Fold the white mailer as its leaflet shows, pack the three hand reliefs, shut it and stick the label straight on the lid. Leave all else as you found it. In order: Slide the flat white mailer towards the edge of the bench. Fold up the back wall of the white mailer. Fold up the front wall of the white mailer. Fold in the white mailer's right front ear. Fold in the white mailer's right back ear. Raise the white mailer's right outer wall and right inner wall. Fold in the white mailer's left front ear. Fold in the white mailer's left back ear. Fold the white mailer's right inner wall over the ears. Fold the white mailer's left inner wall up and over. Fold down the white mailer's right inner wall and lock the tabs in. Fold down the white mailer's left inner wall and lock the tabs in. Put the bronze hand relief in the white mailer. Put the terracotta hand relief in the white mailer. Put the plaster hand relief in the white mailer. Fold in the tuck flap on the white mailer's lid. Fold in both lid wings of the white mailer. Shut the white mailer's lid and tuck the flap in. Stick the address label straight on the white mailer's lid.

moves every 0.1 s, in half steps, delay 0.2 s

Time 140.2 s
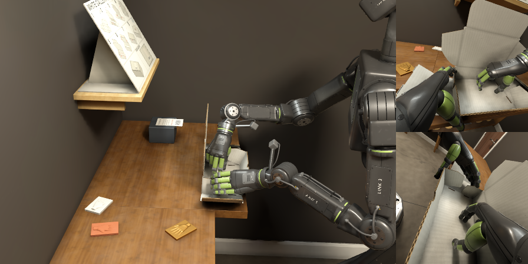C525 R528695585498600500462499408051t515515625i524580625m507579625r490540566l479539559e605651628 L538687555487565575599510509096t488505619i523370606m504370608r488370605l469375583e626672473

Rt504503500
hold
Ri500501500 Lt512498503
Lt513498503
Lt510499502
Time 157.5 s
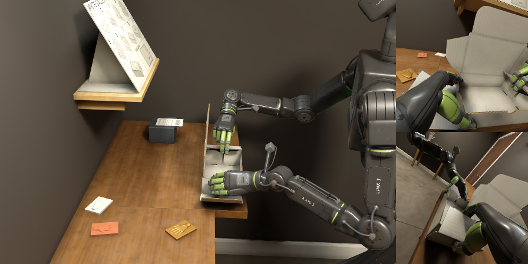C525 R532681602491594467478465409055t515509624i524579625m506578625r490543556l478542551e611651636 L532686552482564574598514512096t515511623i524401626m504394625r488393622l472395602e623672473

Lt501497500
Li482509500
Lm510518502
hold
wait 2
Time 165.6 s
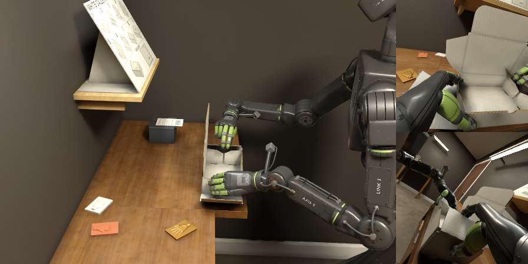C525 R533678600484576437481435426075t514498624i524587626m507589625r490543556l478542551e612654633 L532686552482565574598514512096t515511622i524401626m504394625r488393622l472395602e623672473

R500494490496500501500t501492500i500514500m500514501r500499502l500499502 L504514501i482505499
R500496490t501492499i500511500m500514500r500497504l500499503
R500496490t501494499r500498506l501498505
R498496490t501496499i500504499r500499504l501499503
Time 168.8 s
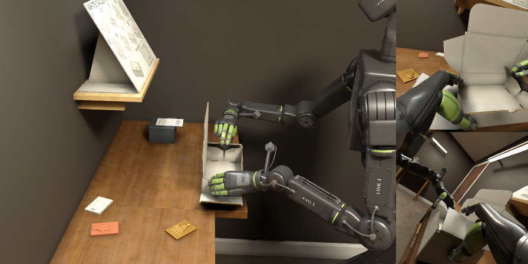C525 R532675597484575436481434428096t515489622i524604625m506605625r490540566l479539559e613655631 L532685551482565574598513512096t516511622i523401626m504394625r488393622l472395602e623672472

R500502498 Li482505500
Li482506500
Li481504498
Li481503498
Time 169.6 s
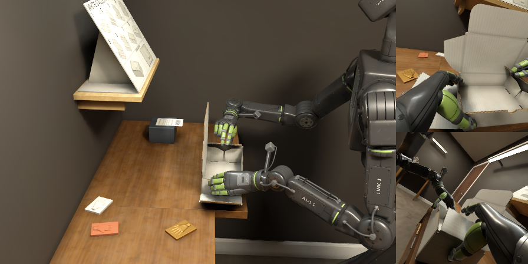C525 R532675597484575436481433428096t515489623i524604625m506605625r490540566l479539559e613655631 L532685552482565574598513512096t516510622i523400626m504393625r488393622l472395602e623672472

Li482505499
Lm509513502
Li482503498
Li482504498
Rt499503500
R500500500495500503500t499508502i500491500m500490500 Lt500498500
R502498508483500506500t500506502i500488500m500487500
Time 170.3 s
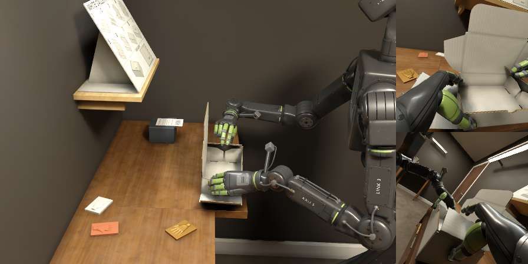C525 R532675597484575436481433428096t515489623i524604625m506605625r490540566l479539559e613655631 L531685552482565574598513512096t516510622i523401626m504393625r488393622l472395602e623672472

R502498512475500507500i500489500m500487500 Li482505499
R501500512475500507500i500489500m500488500 Li482506499
R500500510480500504500i500487500m500488500 Li482507499
R501500506488500502500t499503501i500489500m500489500 Lt501498500
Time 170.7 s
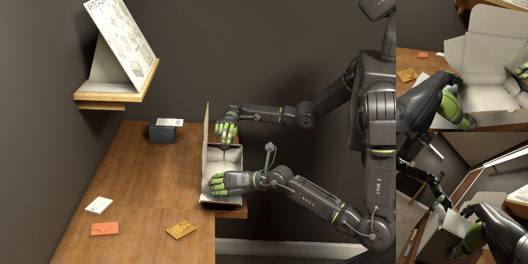C525 R533675599481565427484424437086t516491624i524591625m506591625r490540566l479539559e612655630 L532685552482565574598513512096t515510622i523400626m504393625r488393622l472395602e623672472

R501500506492500502500t499510502i500502500m500501500r500500499 Li482507499
R501502504t499510502i500505500m500504500r500500498l500500499 Li482508500m510512502
R501504504t500513501i500501500m500501500l500500498
R500504502m500497500r500501498 Li483509500
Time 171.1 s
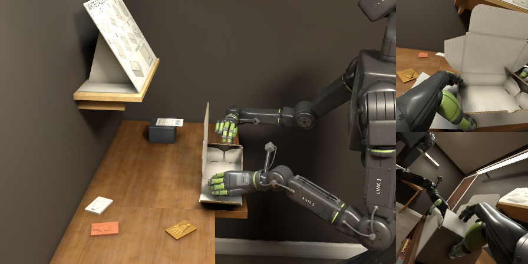C525 R533675600480559422485419443073t516495625i524583626m506582625r490540566l479539559e611655630 L531685552482565574598513512096t516510622i523401626m504394625r488393622l472395602e623672472

R498506500r500501498l500500498
R498506498502500500500 Lt501498501i482508499
R499506494510500498500t499506500i500498500m500498500 Li482507499
R498508490523500495500m500497500 Li482506499
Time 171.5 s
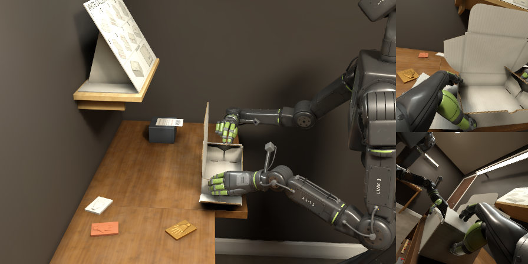C525 R533676601480559422485419443066t516502625i524583626m506582625r490541563l479539557e611654630 L531685551482565574598513513096t516511622i523401626m504394625r488393622l472395602e623672472

R496510489533500491500i499498500e512498518 Li482505498m510511501
R496510489537500490500t500506500i499497500m500497500
R498510490537500490500i500497500m500497500
R498508492535500491500t500506500i500497500 Li482507499
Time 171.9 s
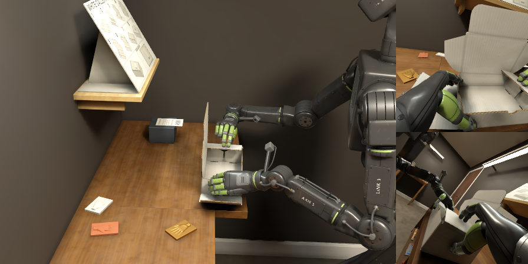C525 R533678600483574435481433429061t516505625i523581626m506580625r490541563l479539557e613654633 L531685552482565574598513512096t516511622i523401626m504394625r488393622l472395602e623672472

R497508495533500493500i500497500m500497500 Li482508500
R497508495531500493500t500504500
R499506496523500493500 Li482507499
R500502498511500496500 Li482506498
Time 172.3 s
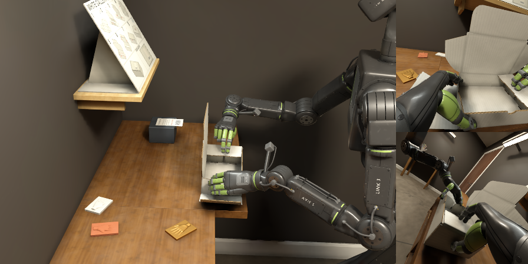C525 R533681599488589456478455414053t516509625i523577626m506577625r490541563l479539557e613652636 L531685552482565574598513512096t516511622i523401626m504394625r488393622l472395602e623672472

R500500498504500499500 Li482505498
Li482506499m510511502
Li482507500m510511502
Rr500500499 Li482508500
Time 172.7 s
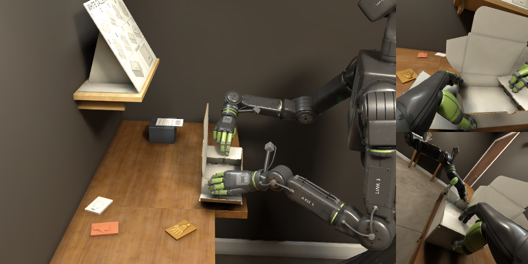C525 R533682599491593464477462410052t516510625i523576626m506576625r490541563l479539557e612652636 L531685552482565574598513512096t516511622i524402626m504394625r488393622l472395602e623672472

Li482506499m510511502
Rl500501499 Li482505498
Li482504498
hold
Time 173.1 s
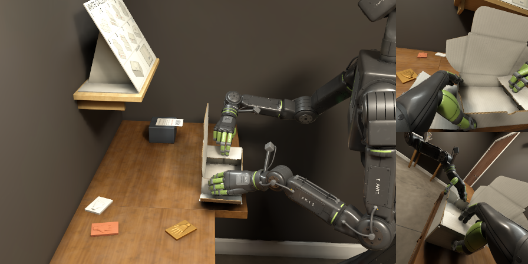C525 R533682599490593464477462410051t516510625i523576626m506576625r490541562l479539556e612652636 L531685552482565574598513512096t516511622i524402626m504394625r488393622l472395602e623672472

hold
Rr500500499 Lm510511502
hold
Li482505499
Rl501500499
Li482506499
Rr500501499 Li482507499
hold
Rt500505499i500496499m500496499
Rt500506499i500495499m500495499 Li482506499
Rt500506499m500494499
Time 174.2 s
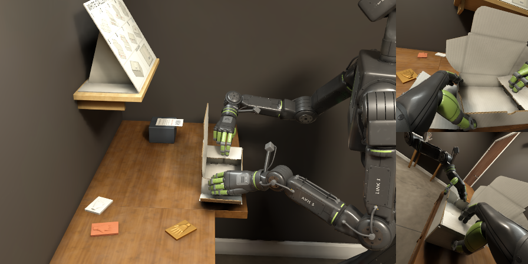C525 R533682599490593464477462410051t516510625i523576626m506576625r490541560l479540555e612652636 L531685552482565574598513512096t516511622i524401626m504394625r488393622l472395602e623672472

Rt500507500i500497500m500494500
Ri500497500r500500499l500500499 Li482507499
Rt500505500i500499500m500497500
Rt500503500
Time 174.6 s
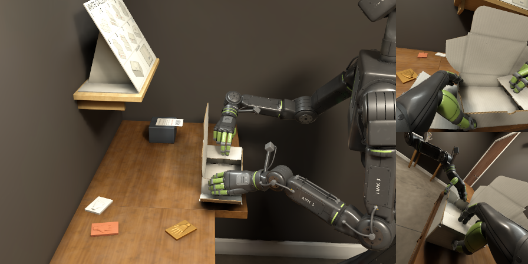C525 R533682599490593464477462410045t515512624i523571625m506573625r490542560l479540555e612652636 L531685552482565574598513512096t516511622i524401626m504394625r488393622l472395602e623672472

Rt500502500i500502501m500499500r500500501l500500501
Rt500501500l500500502 Li482508499
Rr500499502 Lm510510501
Rt500501500r500499502l500499502
Rr500500503 Li482509500
Rt500501500l501499502
Li482508499
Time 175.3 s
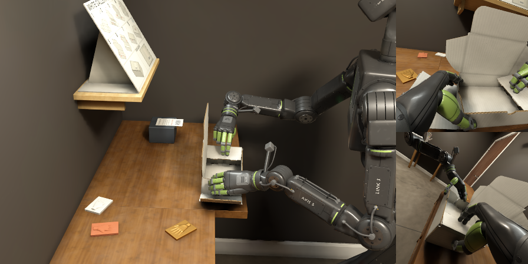C525 R533682599490593464477462410046t515511625i523572626m506572625r491540562l478540556e612652636 L531685552482565574598513512096t516511622i524401626m504394625r488393622l472395602e623672472

Ri500501500 Li482507499
Rr500499501l500500501
Li482506499
Rt500501500
hold
Li482506499
Li482505499
R502502500514500507500t500507499i500497499m500499499
R506506499544500523500t500510499i500496499m500498499r499500499l500500499 Li482505498
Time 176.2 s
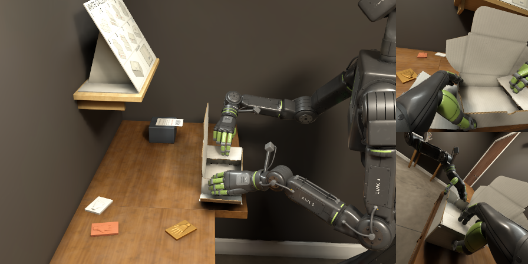C525 R533682599490593464477462410047t515511625i523573626m506572625r491540565l479539558e612652636 L531685552482565574598513512096t516511622i524401626m504394625r488393622l472395602e623672472

R508512498561502536500t500507499m500496499 Lm510510502
R508514498555500539500t500506500i500496500m500494500r500501498l500501499 Li482504498
R506518501540498534500t500504500i500494499m500495500
R502522502527498529500t500504500l501500499 Li482505499
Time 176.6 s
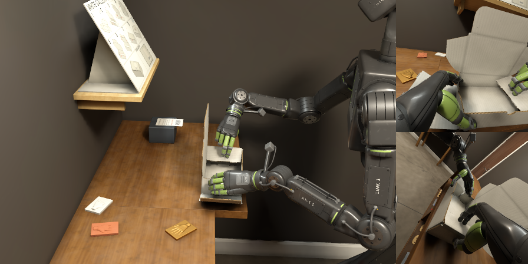C525 R533684600471596494481489402038t516518624i523571625m506569624r490540564l479539558e620654640 L532685552482565574598513512096t516511622i524401626m504393625r488393622l472395602e623672472

R501526504517498523500t500504500m500497500 Li482506499
R497532507512498518500t499502501i500503501m500506501r500499503l500500502
R497530505509498512500i500505501l500500502 Li482507499
Ri500505501
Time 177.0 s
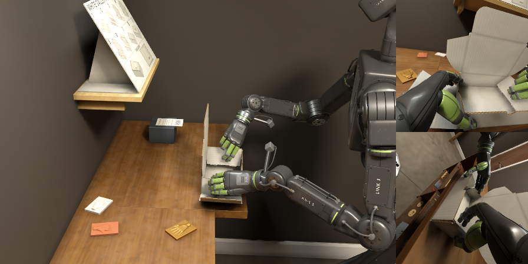C525 R533688601452587511484503401029t516522624i524567624m506565625r490541563l479539557e627657641 L532685552483565574598513512096t516510622i524401626m504393625r488393622l472395602e623672472

R498504502l500500501 Li482508499
Li482508500
Ri500499500 Li482509500m510511502
R500500500r499500501 L500500500500500500500
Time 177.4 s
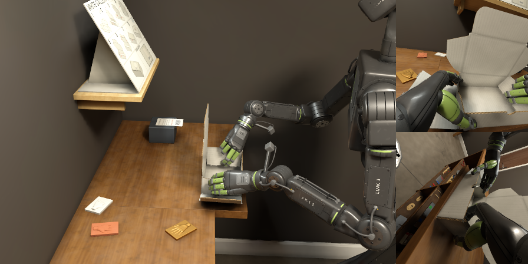C525 R533691602448585513484505401036t515523625i524574626m506572626r490540565l479539559e628658640 L531685552483565574598513512096t516510622i524401626m504393625r488393622l472395602e623672472

Ri500498500
hold
Ri500497500 L502502500i483506498
Li483505498m511509501
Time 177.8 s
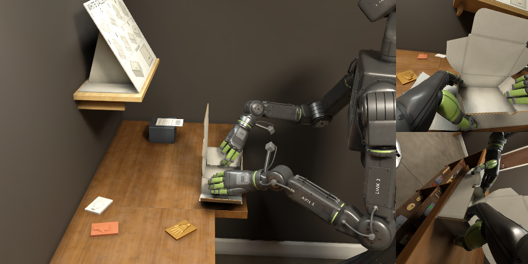C525 R532691602448585513484506401035t515523625i524573626m506572626r490540566l478539559e628658640 L531685552481565574598515512096t516512622i522403627m504395626r488393622l472395602e623673473

hold
R500498500i500497499r501500500 L504504499i483504499
R498498500 L506508501503502493500m511508501
Ri500497499 L506512501504502491500i483505499
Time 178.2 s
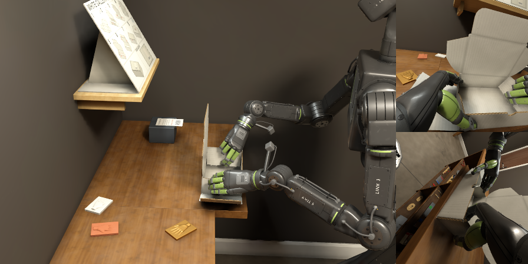C525 R532691602448585513484505401035t515523625i524572626m506572626r490540566l478539559e628658640 L531685552481565574598515512096t516512622i522403626m504395626r488393622l472395602e623673473

hold
R500498502 Li483505498m511509501
Ri500497500
Li483504498
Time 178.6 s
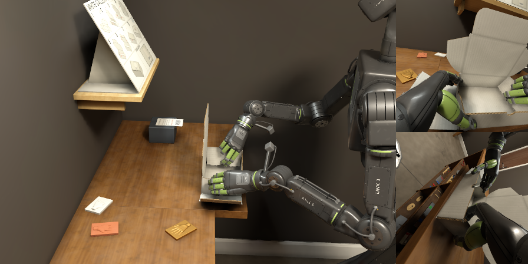C525 R532691602448585513484505401035t515523625i524572625m506572626r490540566l478539559e628658640 L531685552482564575598513512096t516511622i523402627m504394625r488393622l472395602e623672472

hold
Rt500505500m500496500
R500498502500498500500t500507500i499499500m500494500 L504512501i483505499
R501498504500496500500t500507500 Li483506499m511510501
R499498504500496500500t500506500
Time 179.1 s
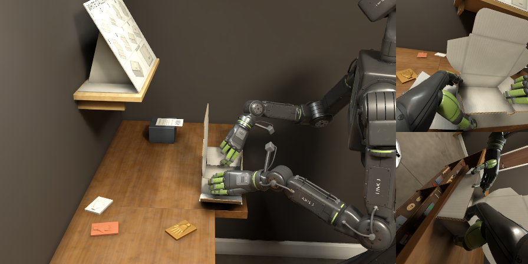C525 R532691602448585513484505401031t515525625i524572626m506570626r490540566l478539559e628658640 L532685552482564575598513512096t516510622i523402626m504393625r488393622l472395602e623672472

R499496504500496500500t500504498i500496499m500496498 Li483507499
R501496504t501515495i499490498m499491496r500500498l500500498
R501496506500496500500t502526490i499485496m499486494r500500497
Rt503529488i498485496m499486494l501500497
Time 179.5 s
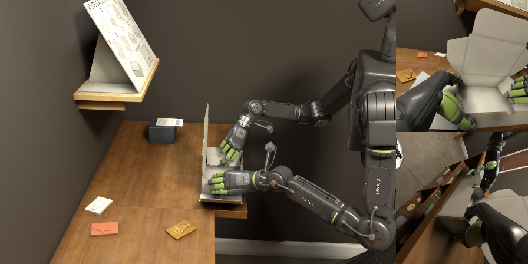C525 R532691602448585511487505401025t515529625i524571625m507567625r490540566l478539559e628657641 L531685552482564575598513512096t516510622i523402626m504393625r488393622l472395602e623672472

R501496504498496500500t502529488i499489497m500489496r500500497 Li483507499
R500496502498496500500r500500497l501501498 Lm511511501
R500496502l501501498 Li483508499
R500496502498498500500t501525489m499489496r500500497l500500498
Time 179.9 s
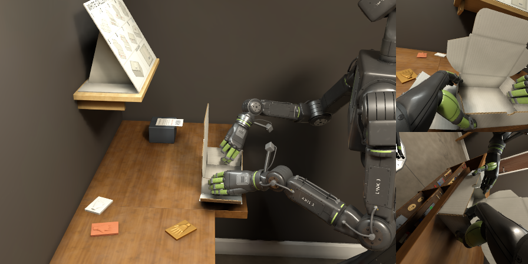C525 R532691603448585510490506401013t516535623i523563624m506561623r490542563l479540556e627656642 L532685552482564575598514512096t516511622i523402626m504393625r488393622l472395602e623672472

Rt500524489i499490497l500500498
Rr500501497l500500498 Lm511511501
Rt501523490i498489497m500488495l500501498 Lm511511502
Rt500516494i499493498m500491497r499501497l500501498
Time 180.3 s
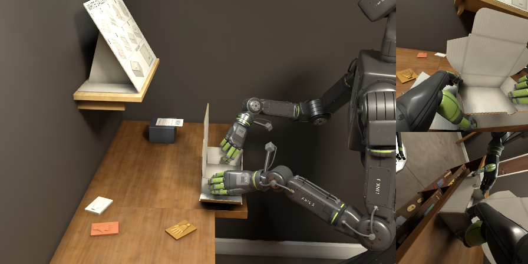C525 R532690603448585509492505400011t516537623i524563624m506561624r490542559l479540554e627656642 L531685552482564575598513512096t516511622i522402626m504393625r488393622l472395602e623672472

hold
Rl500501499
Rt499517494
Rm499492497
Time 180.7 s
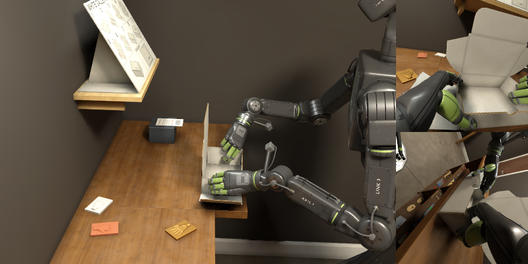C525 R532690603448585509491505400011t515537623i524563624m506561624r489543556l478542551e627656642 L531685552482564575598514512096t516511622i523402626m504393625r488393622l472395602e623672472

hold
hold
R500500498t500518493i499493498m500491496
Rt500517493
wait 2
Rt500519492
Rt500522491i499491497m499489496
Rt500525489i498489496m499488495
hold
Rt501526488i498489496m500487494
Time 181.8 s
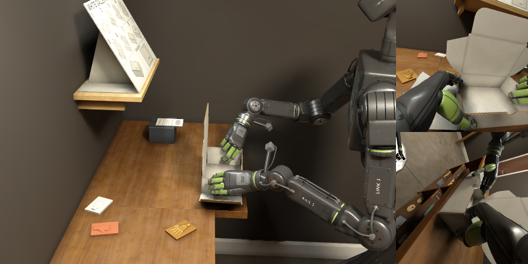C525 R532690603448585509491505400010t515537623i523562624m506560624r489543556l478542551e627656642 L531685552482564575598514512096t516511622i523402626m504393625r488393622l472395602e623672472

hold
hold
hold
hold
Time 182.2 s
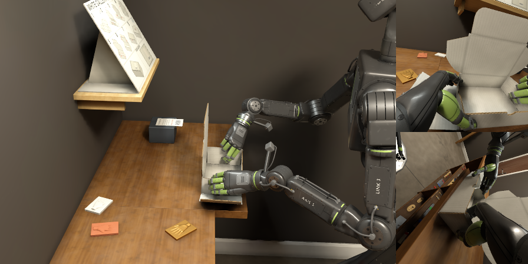C525 R532690604448585509491505400009t515537623i523562624m507560624r489543556l478542551e627656642 L531685552482564575598514512096t516511622i523402626m504393625r488393622l472395602e623672472

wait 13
Lm510511501
hold
hold
Rt500525489i499490497m498487494
hold
R500500498
R500502498498500500500
hold
R500502498
hold
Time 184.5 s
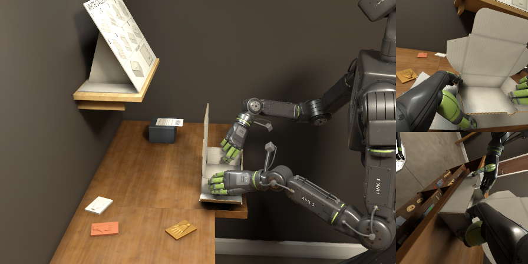C525 R532691604447585508491504400009t514537623i523562624m506560624r489543556l478542551e628656642 L531685552482564575598514512096t516511622i522402626m504393625r488393622l472395602e623672472

Lm510512502
hold
hold
hold
hold
hold
hold
hold
hold
hold
hold
hold
hold
hold
hold
hold
hold
hold
hold
Rt499525489
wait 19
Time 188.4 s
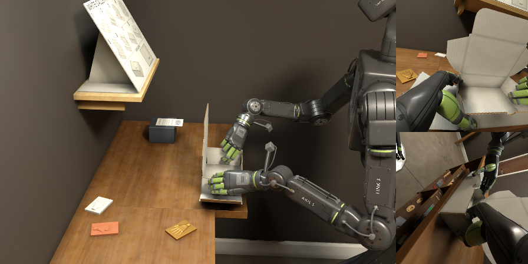C525 R532691604447585508491504400009t514537623i523561624m506560624r489543556l478542551e628656642 L531685552482564575598514512096t516511622i523403626m504394625r488393622l472395602e623672472

hold
hold
hold
hold
hold
Rt500524489i499489496
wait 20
Lm510512502
hold
hold
hold
hold
R500498500
hold
R500498502
R501498504
Rt499523490
R498498502500500500500
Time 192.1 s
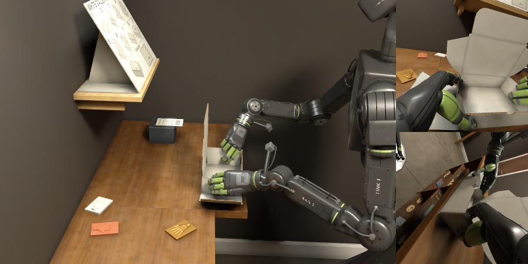C525 R532691604447585508491504400008t514538623i523561624m506560624r489543556l478542551e628656642 L531685552482564575598514512096t516511622i523403626m504394625r488393622l472395602e623672472

hold
hold
R500500502
hold
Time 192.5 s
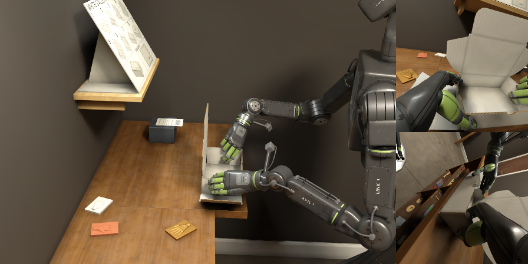C525 R532691604447585508491503400008t514539623i523561624m506560624r489543556l478542551e628656642 L531685552482564575598514512096t516511622i523403626m504394625r488393622l472395602e623672472

Lm510511502
hold
Lt500497500
hold
hold
hold
Rt500521491i498488496
hold
hold
hold
hold
Lm509511502
hold
hold
hold
hold
hold
hold
hold
hold
Lt499498500
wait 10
Lt499497501
hold
hold
Ri499487495
hold
hold
hold
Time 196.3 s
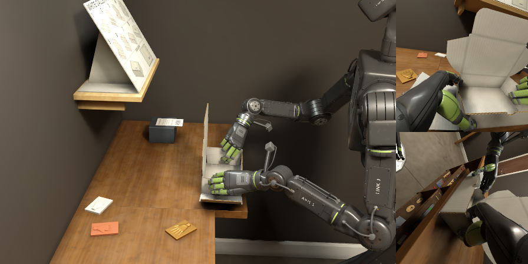C525 R532691604447585507491503400007t514538623i524561624m506560624r489543556l478542551e628656642 L531685552482564575598513512096t516511622i522403626m504394625r488393622l472395602e623672472

hold
hold
hold
hold
Lm510510501
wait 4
Rt501520492m500486493
hold
R500498502498500500500
R500498502494500501500
R501500504492500500500
R501500504492500500500
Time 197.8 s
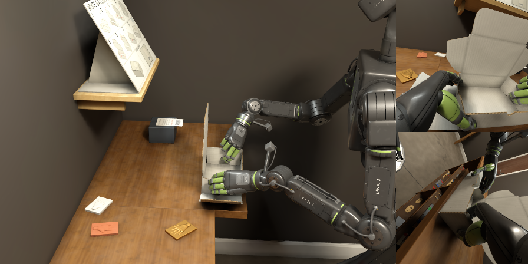C525 R532690604447585506491501400007t515538623i524561624m507560624r489543556l478542551e628656642 L531685552482564575598513512096t516511622i522403626m504394625r488393622l472395602e623672472

R501498504494500501500
hold
hold
hold
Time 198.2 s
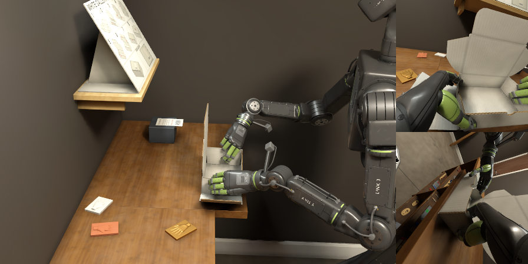C525 R532691604447585502491497400007t515538623i524561624m507560624r489543556l478542551e629657642 L531685552482564575598513512096t515511622i522403626m504394625r488393622l472395602e623672472

hold
hold
hold
hold
hold
hold
hold
hold
hold
hold
Lm509510502
hold
hold
hold
hold
hold
hold
hold
hold
hold
Rt502520492
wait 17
Ri497487494m498485492
hold
hold
R500498502 Lm509510501
R500498502498500498500t502517494i498489496m500488494
R498500500496498491500t502512496i499492497m500491496
R498502500496498482500t501509497i499495498m501493496
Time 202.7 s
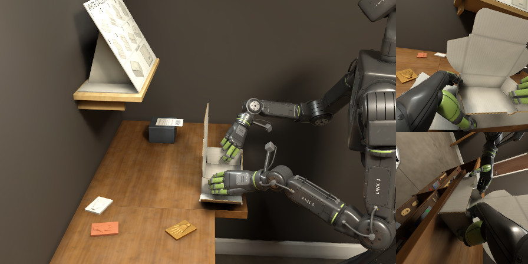C525 R532691604447585502491497400007t514538623i523560624m505560624r489543556l478542551e629657642 L531685552482564575598513512096t515511622i522403626m504394625r488393622l472395602e623672472

R498504500495500485500t501507498i499497499m500494497
R500508500496500493500t501504499i500499500m500496498
R500514500497500497500
R500520500498500498500t501504499i500499500 Li483507500
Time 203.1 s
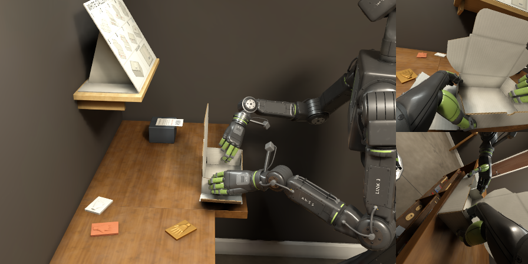C525 R532691604455589499492494401009t514537624i523561624m506560624r489543556l478542551e625655642 L531685552483564575598513512096t515511622i522403626m504393625r488393622l472395602e623672472

Rt501504499i499500500
R500520502t501504499i500501500
Rm500497499r500499501 Lm510512502
Rt500503499r500499502l501499501 Li483506498
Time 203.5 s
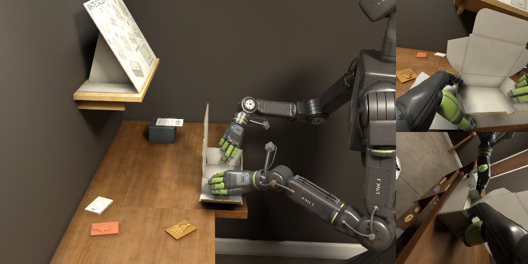C525 R532691604454589498492493401011t515536624i523562624m506560624r489544555l478542551e625655641 L532685552483564575598513511096t515510622i522402627m504393625r488393622l472395602e622672472

R502520502499500496500m500498499 Li483505498
Rr500499503l501499502 Li483504498m509512502
hold
hold
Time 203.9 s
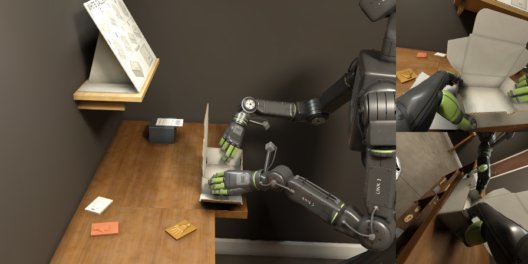C525 R532691604454589497492493401011t515535624i523562624m506560624r489543555l478541551e625655641 L532685552483564575598513511096t515510622i522402626m504393625r488393622l472395602e622672472

Li483505499
Lm509513502
hold
Rm500498500 Li483506499
hold
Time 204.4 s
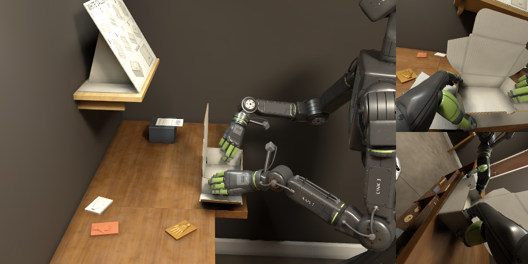C525 R532691604454589497492493401011t514535624i523562624m506560624r489543556l478541552e625655641 L532685552483564575598513511096t515510622i522402626m504393625r488393622l472395602e623672472

Lm509514502
Li483505498
hold
Li483506499
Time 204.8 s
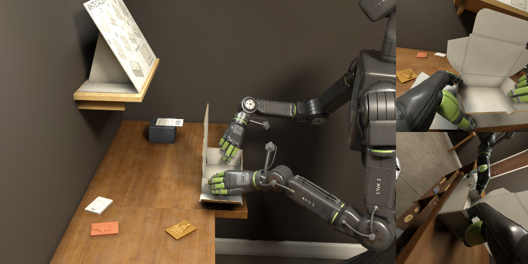C525 R532691604454589497492493401011t514535624i523562624m506560625r489543556l478541552e625655641 L532685552483564575598513511096t515510622i522402626m504393625r488393622l472395602e622672472

Rl500500501 Li483507499
Li483507499
Li483507499
Lm509514501
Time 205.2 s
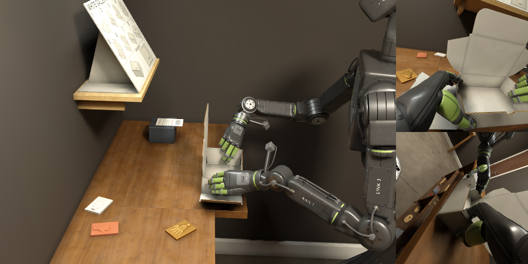C525 R532691604454589497492493401011t514535624i523562624m506560625r489543556l478541553e625655641 L532685552483564575598513512096t515510622i522402626m504393625r488393622l472395602e623672472

Li483508499
Lm509515501
hold
Lt500498500
Li484508499
hold
Li484508500
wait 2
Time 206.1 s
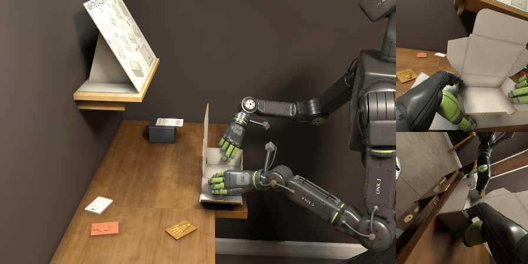C525 R532691604454589497492493401011t514535624i523562624m506560625r489543556l478541553e625655642 L532685552482564575598513512096t516510622i522403626m504394625r488393622l472395602e622672472

Li483505498
hold
Li483504498
Li483505499
